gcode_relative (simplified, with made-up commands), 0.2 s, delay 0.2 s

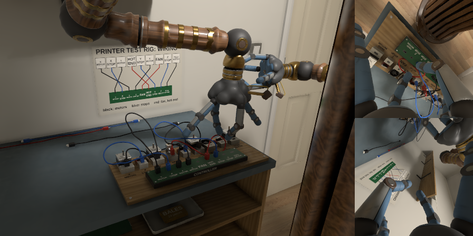R 583 -290 253, 33 94 0, 0 0 100, 24, tips 0 -22 179, 146 0 157, 0 22 179, -144 0 159. L 414 -103 102, 1 6 -100, -100 1 -1, 23, tips 0 22 179, 146 0 157, 0 -22 179, -146 0 157. Base. Camera -176 386 451, 82 -44 -37, -47 -88 1

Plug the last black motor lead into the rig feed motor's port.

T1 G91 G1 X0.2 Y-1.5 Z-0.5 A0.0 B0.0 C0.0 S24.3
T2 G91 G1 X0.1 Y-1.3 Z-0.2 A0.0 B0.0 C0.0 S23.1
